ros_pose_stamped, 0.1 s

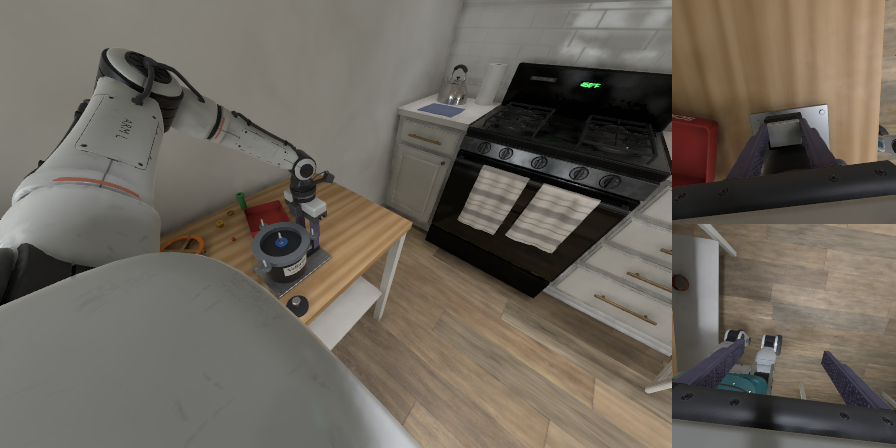R 312 -203 356, 0 0 -100, 0 -100 0, 128. L 425 476 45, 0 0 -100, 2 -100 0, 50. Base. Head 45 42. Camera 129 59 562, 53 52 -67, 71 -71 0
right_pose: {position: {x: 0.3121, y: -0.2034, z: 0.3555}, orientation: {x: -1.000, y: 0.000, z: 0.000, w: 0.000}}
right_gripper: {position: 0.1280}
left_pose: {position: {x: 0.4248, y: 0.4756, z: 0.0452}, orientation: {x: -1.000, y: -0.011, z: -0.001, w: 0.002}}
left_gripper: {position: 0.0502}
base: {forward: 0.0000, left: 0.0000, turn_left: 0.000}
head: {pan: 0.783, tilt: 0.732}

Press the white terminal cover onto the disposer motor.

right_pose: {position: {x: 0.3125, y: -0.2031, z: 0.3552}, orientation: {x: -1.000, y: 0.000, z: 0.000, w: 0.000}}
left_pose: {position: {x: 0.4262, y: 0.4757, z: 0.0442}, orientation: {x: -1.000, y: -0.007, z: -0.001, w: 0.003}}
left_gripper: {position: 0.0652}
base: {forward: -0.0002, left: 0.0000, turn_left: 0.000}
